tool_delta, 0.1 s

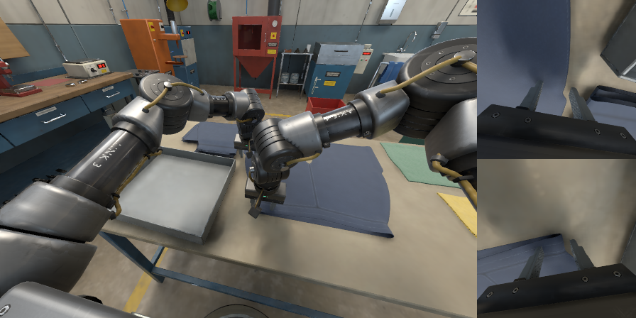R 80 457 308, 4 98 17, -98 0 21, 52. L 46 457 566, 6 95 30, -98 0 21, 52. Base. Head 12 40. Camera 1293, 0 64 77, 100 0 0

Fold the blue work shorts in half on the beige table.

R501500504 L503500504500500500501 B500500500 E501500
